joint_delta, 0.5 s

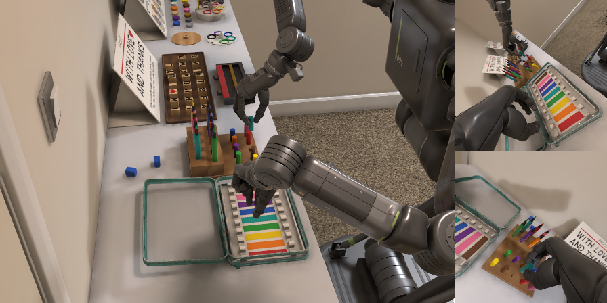R joints 113 28 -123 124 -130 66 -73, 431 -75 122, 0 0 -100, 100 5 0, 7, tips 15 36 124, 23 59 125, 6 57 125, -10 40 61, -21 40 55. L joints 44 53 -29 99 92 -84 -61, 463 263 133, 17 1 -98, -4 100 0, 20, tips 15 -29 125, 24 -64 125, 6 -64 125, -10 -41 66, -21 -39 60. Torso joints 275. Base. Camera 573 1014 851, -6 -79 -61, -100 8 -1

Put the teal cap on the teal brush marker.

R563433567323691468331493t500506498i500497499m500497499r500501498l500501498 L497498498496497503496499t500500500i500500500m500501500r500500500l500500500 T503 B500500500
